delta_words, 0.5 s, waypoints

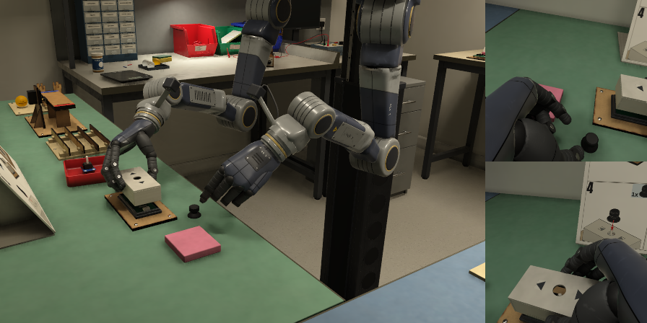R -208 377 874, 28 76 -59, -84 -11 -54, 48, tips 15 15 124, 21 79 125, 4 78 125, -13 77 121, -27 77 109. L -54 378 821, -58 76 30, 47 1 88, 17, tips 15 -24 124, 16 -69 126, 7 -43 74, -10 -40 66, -21 -39 59. Base. Camera 435, 0 36 93, 100 -1 0

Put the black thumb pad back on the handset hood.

R down 9 tipaway 0 close 15t501537489i500479496m501490498r500496499l499499500 L down 1 away 1 tipaway 0 close 1t500500500i500501500m500500500r500500500l501500500
